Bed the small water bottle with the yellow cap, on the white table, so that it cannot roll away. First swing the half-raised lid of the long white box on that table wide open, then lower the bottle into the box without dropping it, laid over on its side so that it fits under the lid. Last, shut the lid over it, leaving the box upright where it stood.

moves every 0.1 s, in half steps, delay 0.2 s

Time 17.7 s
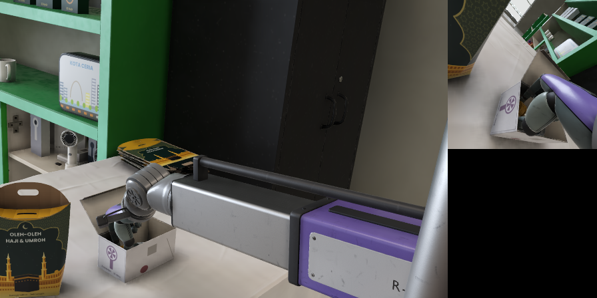C519 R462639479506599513442493581010t515524622i515566622m507533570r492529564l483531556e496587435

R502460500t500501500i500498500
R502444500i500499500
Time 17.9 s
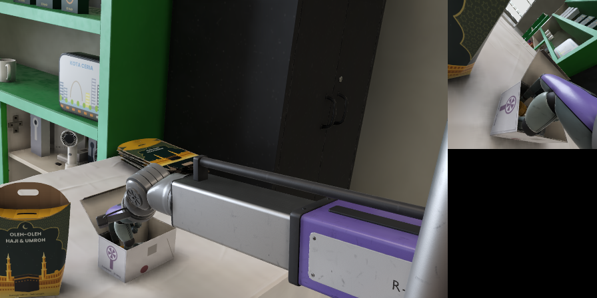C519 R462637479506599513442493581011t515524622i515566623m507533570r492529565l483531556e496585435

R502430500t500501500
R500420500t500500499
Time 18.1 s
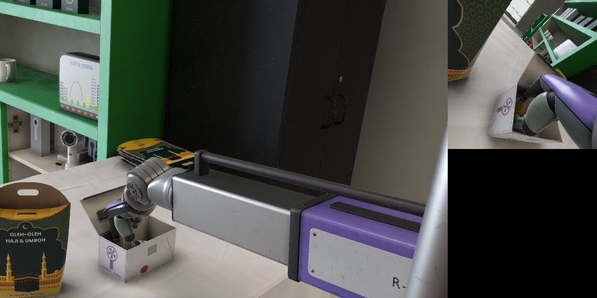C519 R462633479506599513442493581011t515524622i515566623m507532570r492529565l483531556e496580435

R499418504500502502500t500498500i500502500
R493424509500508502500t500499500m500500503r500500503l500500502
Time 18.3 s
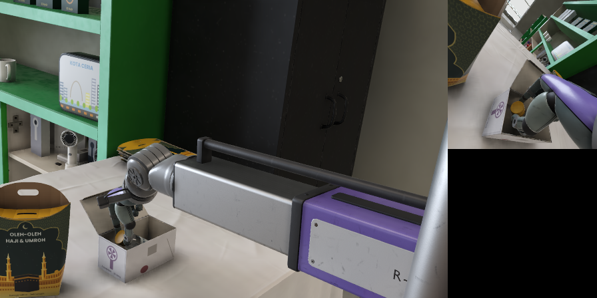C519 R462625479506599513442493581010t515524622i515566623m507532570r492529565l483531556e496573435

R483442523499516504500t500496500i500508500m500499507r500499505l500499506
R472462534497524506500t500499500i499505500m500502508r499501509l500500506
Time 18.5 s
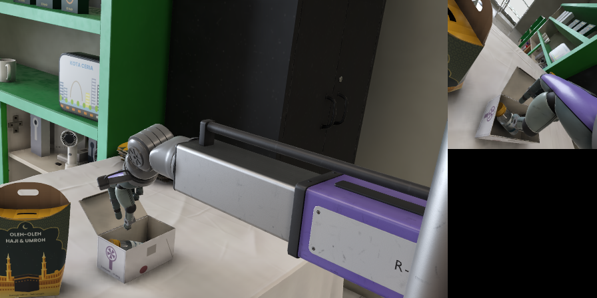C519 R461616480505599513443492582012t515523621i515566623m507533570r492529565l483531556e495566435

R468478543495530509500t500496500i499507500m500501506l499501507
R466484547497532508500t500498500i500504500m500504507l499500504
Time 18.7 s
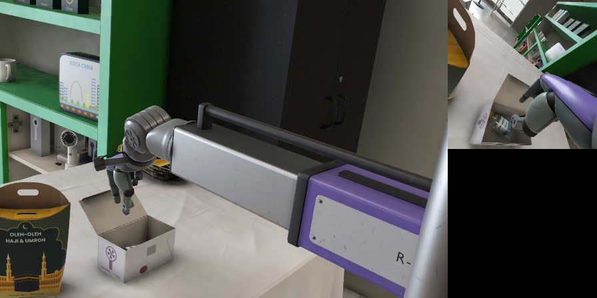C519 R459611483505599511449492586015t515521621i515571623m507532575r492528569l483531560e491562438

R466486545497532508500t500495500i500506500m499503508r500502504l499501507
R469486541497530508500t500498500i500502500m499502507r500501503l500501502
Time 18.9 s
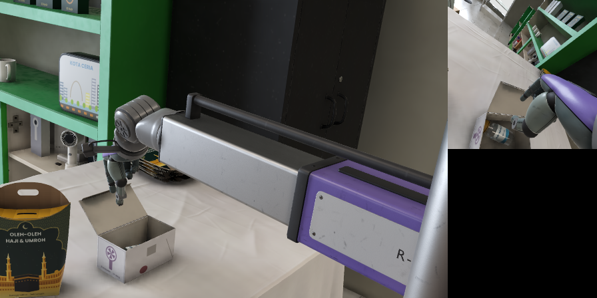C519 R455609488503600509460493591019t515520621i515574623m507533579r491530574l483531564e485561443

R478490531499522506500t500496500i500504500r500501503l500501502
R487494520501514504500i500502500l500501503
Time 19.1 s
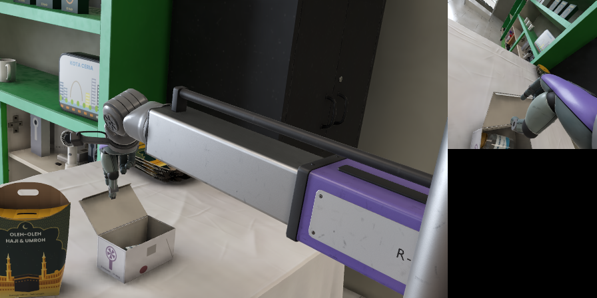C519 R451608492500600507472493596024t515518621i515577623m506536584r492531576l482532567e480560447

R495496509
hold
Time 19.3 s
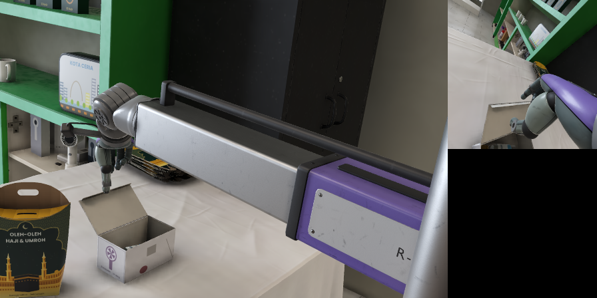C519 R448607496499600507479493598026t515516621i515579623m506536586r491531577l482532568e477559449

hold
hold
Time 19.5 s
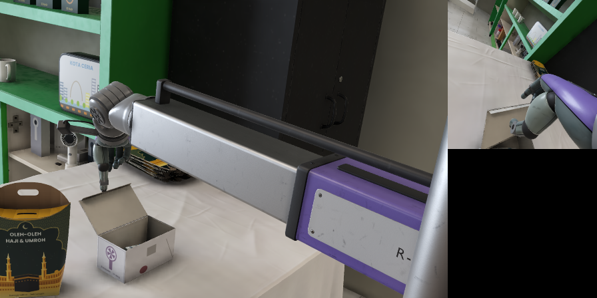C519 R448607496499600507481493598028t515515621i515579623m506536587r491531578l482533570e476559449

hold
R500506500
R498518500
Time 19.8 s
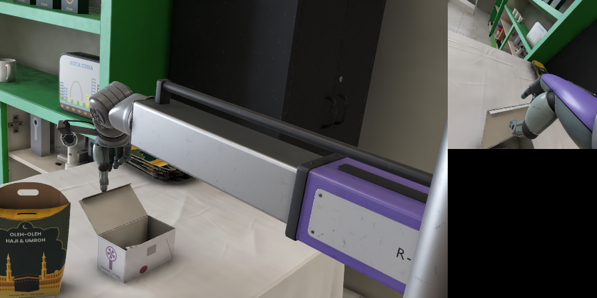C519 R448607496499600507480493598028t515515621i515579623m506536587r491531578l482533570e476559449

R496536501
R496548501498498500500
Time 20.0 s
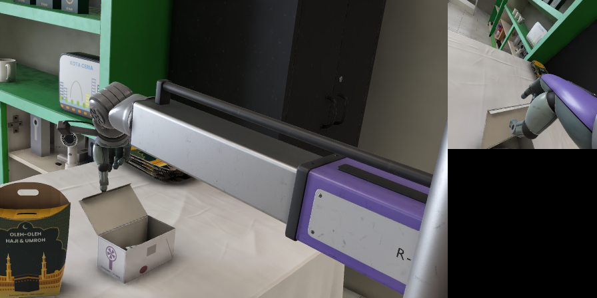C519 R448608496499600507480492598028t515515621i515579623m506536587r491531578l482533570e476561449

R507538493
R520520483
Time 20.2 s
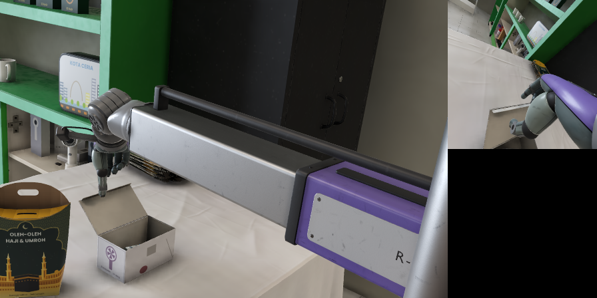C519 R447613496499600507480493598028t515515621i515579623m506536587r491531578l482533570e476566449

R533494475
R538476470
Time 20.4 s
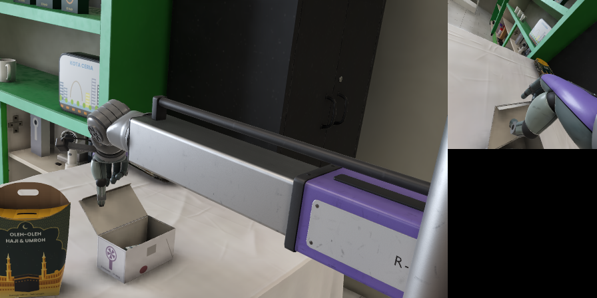C519 R448617495499600506480493598028t515515621i515579623m506536587r491531578l482533570e477568448

R544472466504500501500
R547482463508500501500
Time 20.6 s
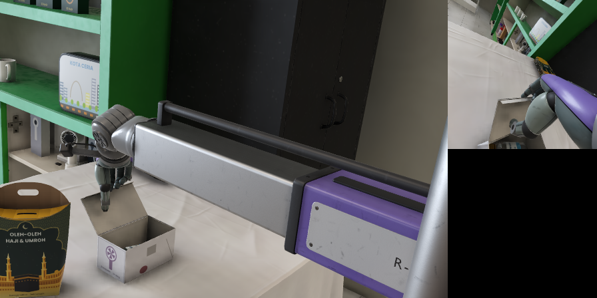C519 R451615493499600507480493598028t515515621i515580623m506536587r491531578l482533570e481566445

R549494459516500502500
R551504457525500505500
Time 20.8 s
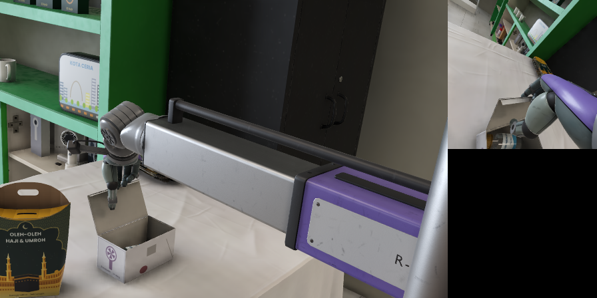C519 R456613489498600509480491597028t515515621i515580623m506536587r491531578l482533570e487565439

R551516459529500506500
R549526461531502508500
